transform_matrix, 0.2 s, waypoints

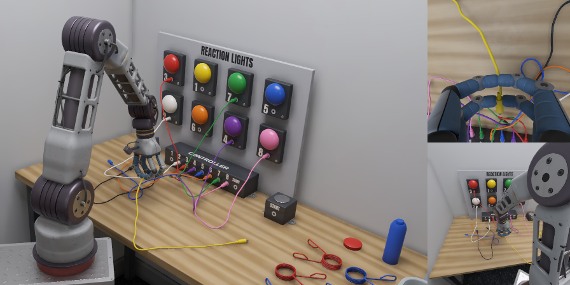R 600 -267 98, -13 -10 -99, 80 58 -17, 0, tips 18 -5 128, 18 4 128, -18 11 128, -18 -10 128. Base. Camera -925 -73 893, 89 -24 -39, -23 -97 8
matrix: -0.592 0.796 -0.129 0.600 0.806 0.583 -0.103 -0.267 -0.007 -0.165 -0.986 0.098; gripper: 0.000; thumb: 0.018 -0.005 0.128; index: 0.018 0.004 0.128; middle: -0.018 0.011 0.128; ring: -0.018 -0.010 0.128
base: 0.000 0.000 0.000

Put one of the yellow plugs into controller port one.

matrix: -0.597 0.791 -0.137 0.648 0.803 0.585 -0.115 -0.244 -0.011 -0.179 -0.984 0.095; thumb: 0.018 0.013 0.114; index: 0.018 -0.023 0.104; middle: -0.018 -0.017 0.106; ring: -0.018 0.018 0.105
